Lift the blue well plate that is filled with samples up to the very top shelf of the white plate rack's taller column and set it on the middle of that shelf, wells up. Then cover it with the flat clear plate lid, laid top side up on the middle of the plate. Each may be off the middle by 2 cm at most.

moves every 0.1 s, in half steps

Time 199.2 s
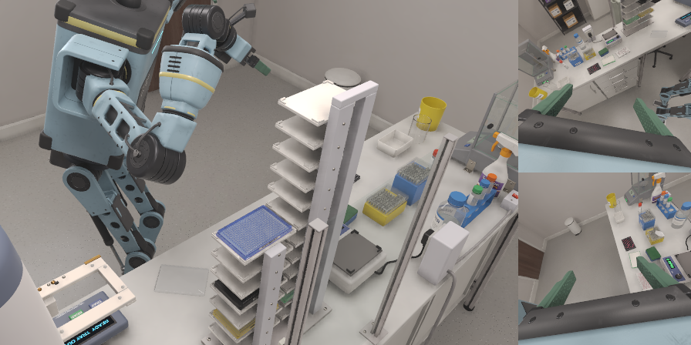C537 R503629536550562561568516428110e456656458 L484632667546563438413544480110e425659735

hold
R500502494500504500500
R499506485498510499495
R498510468497518497500
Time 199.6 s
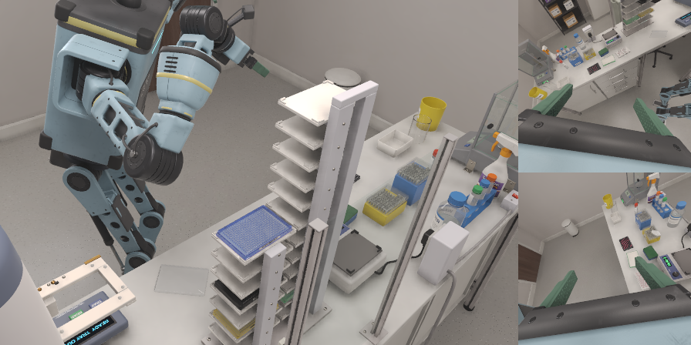C537 R503630534554562557564515424105e455656457 L484632667546563438412544480110e425659735

R496516450497528497497
R494518441497532497500
R494518437495534496496
R494520437494536498500
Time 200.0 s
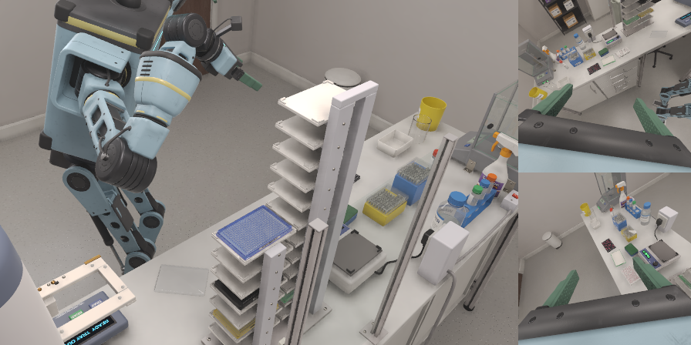C537 R502634523566562543547512412098e443655451 L484632667546563438413544480110e425659734

R494520437494536498496
R494520437494536498500
R492520436495536496497
R492520436495536496500
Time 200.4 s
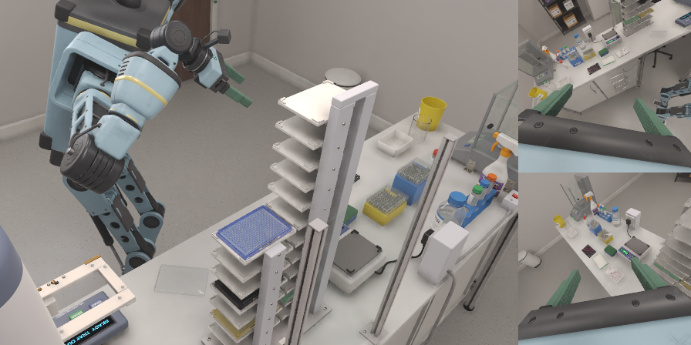C537 R501638509576561522521508403091e427652445 L484632667546563438412544480110e425659734

R492520436494534498496
R492518436494534498500
R490518435495536496497
R488520435495536496500
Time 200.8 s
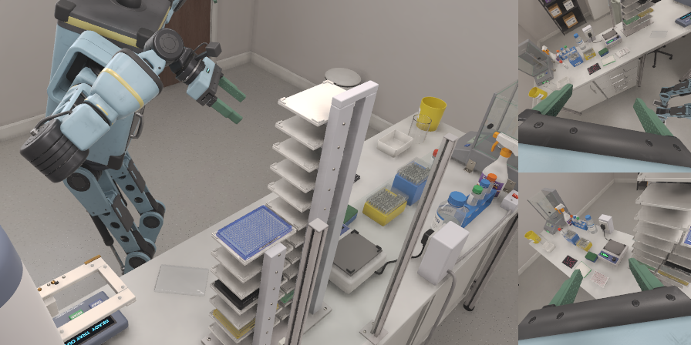C537 R499642495580560498495504400084e411644443 L484632667546563438412544480110e425659734

R487520437495536496496
R487518437495536496500
R490518435495536496496e471484505
R488520435494536498500
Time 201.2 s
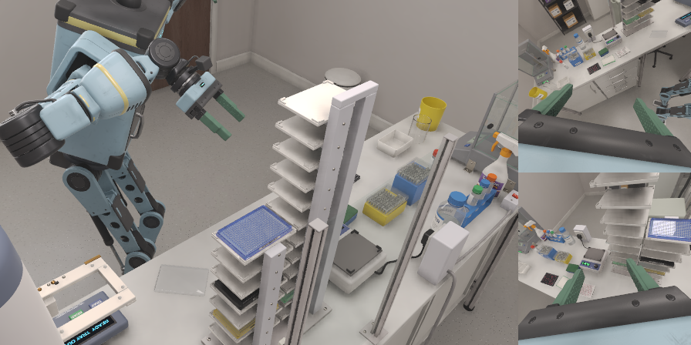C537 R497646481578557475469501405076e400637445 L484633667546563438413544480110e425659735

R487520437494536498497
R487518437495536496500
R486518436495536496496
R486518436494536498500
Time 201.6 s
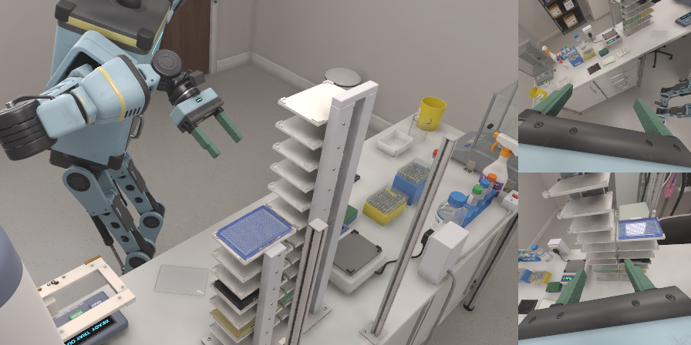C537 R494651465568554450442499419069e397635446 L484632667546563438413544480110e425659735

R485518438494536498497
R485520438495536496500
R485520438495536496496
R482518439495536496500
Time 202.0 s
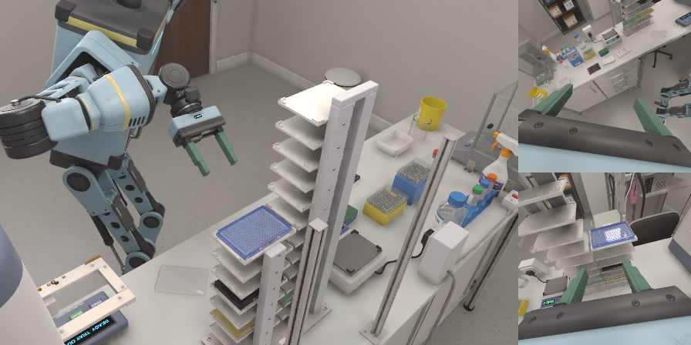C537 R491655452553550432422498438062e398634446 L484632667546563438413544480110e425659735

R482518439494536498497
R484518440494534498500
R484520440495536496496
R482520441495536496500
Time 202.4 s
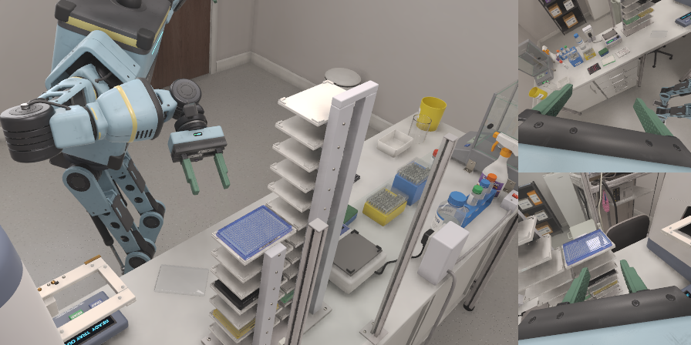C537 R487659439534546418408498460055e401635445 L484632667546563438413544480110e425659735

R482518441495536496495
R484518442494536498500
R483518444496534499500
R484516453497528497500
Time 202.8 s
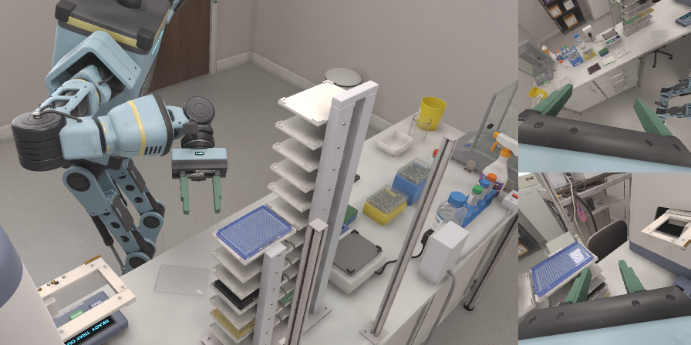C537 R483663426513544411401499485050e405639444 L484632667546563438412544480110e425659735

R488510466496522499500
R493506483498512499500
hold
hold
R502500501
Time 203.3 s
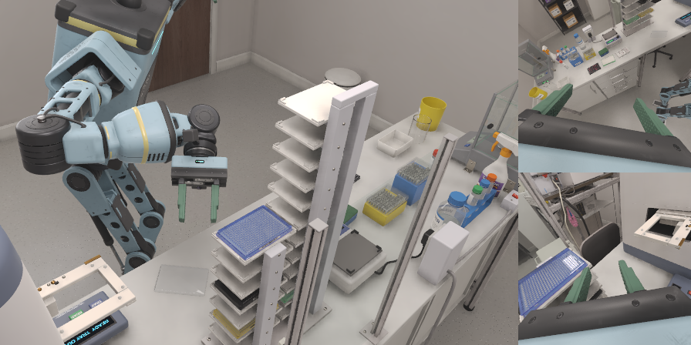C537 R482664423506542410400500493050e407641444 L484632667546563438413544480110e425659735

R508500496
R515500492500502500500
R521500488
R524500485
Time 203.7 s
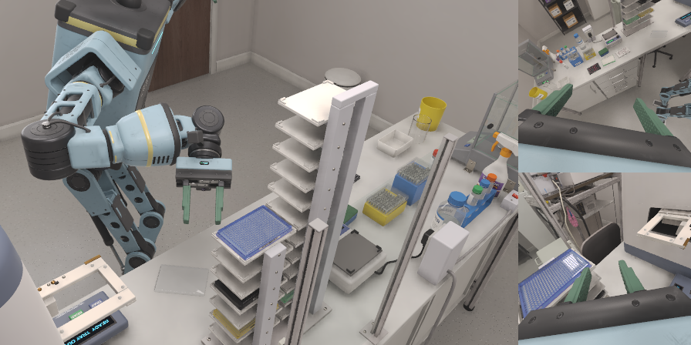C537 R485664421506543410400500494050e410644443 L484632667546563438413544480110e425659735

R520498484498500499500
R515498486
R508496490
R506496489
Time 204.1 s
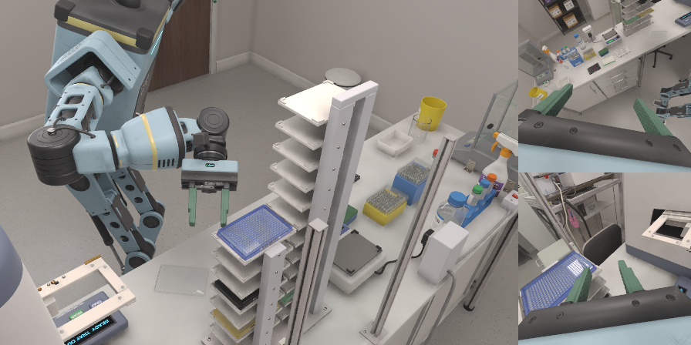C537 R487663419505542409400500494049e412647443 L484632668546563438413544480110e425659735

R496498486
R487502481
R484504478
R483504475
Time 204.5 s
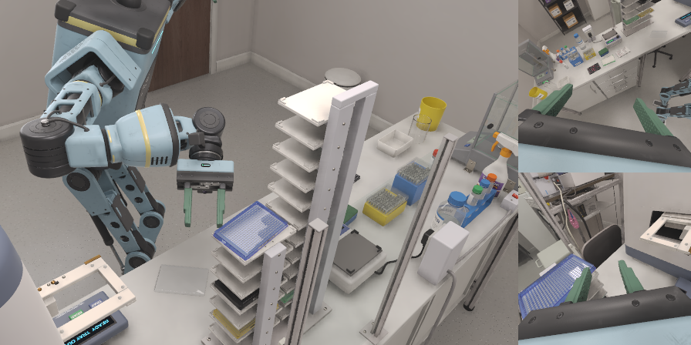C537 R485663418506542409400500493049e408642444 L484633668546563438413544480110e425659735

R485504476
R487504475
R487504477
R487504477
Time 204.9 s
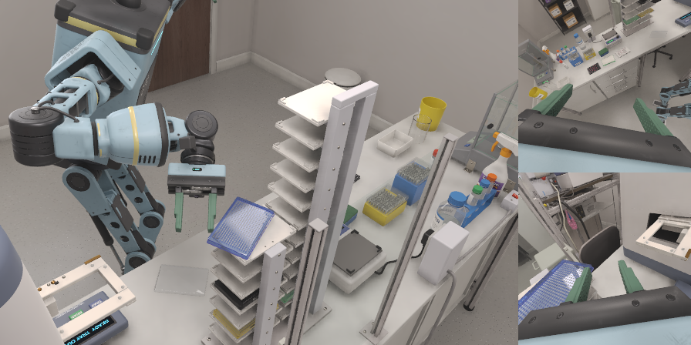C537 R481663414506542409400500494049e404636445 L484632668546563438413544480110e425659735

R489504477
R490502480
R496502486
R505500491
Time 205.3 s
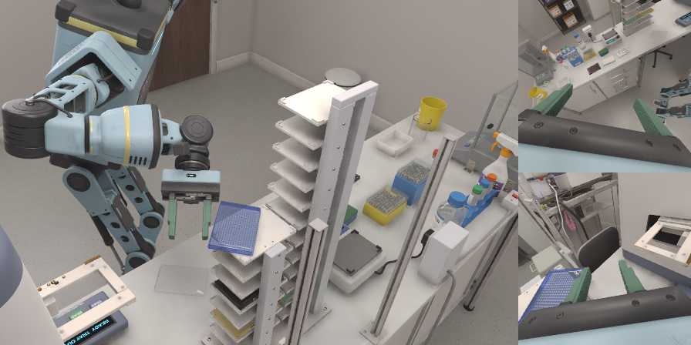C537 R479663410506542409400500494050e401633445 L484632667546563438413544480110e425659735

R515500492
R519500494
R516500495
R509500497
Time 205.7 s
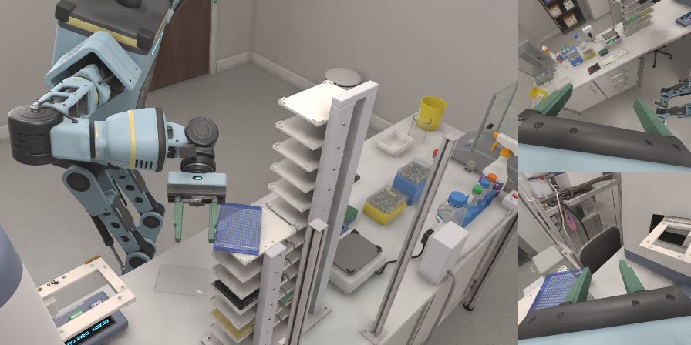C537 R482663408506542409400500494050e404636445 L484632667546563438412544480110e425659735

R504500499
hold
hold
R497494508
R496486518500500500506
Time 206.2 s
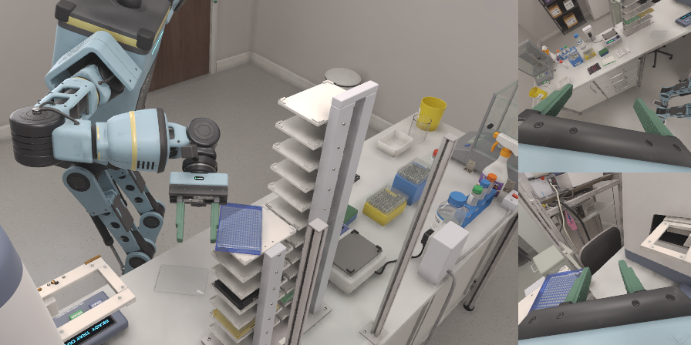C537 R483663408506542409400500494050e404637444 L484632667546563438413544480110e425659735

R497482535498500499500
R499484546496500501514
R504490537496502501500
R505498523
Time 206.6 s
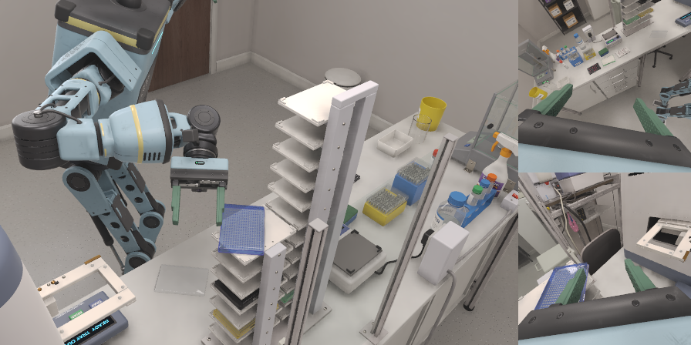C537 R483660417506540408400500494070e406639444 L484632667546563438413544480110e425659735

R504500512498502499500
R504500512496500499500
R506500515
R506500515497500501500
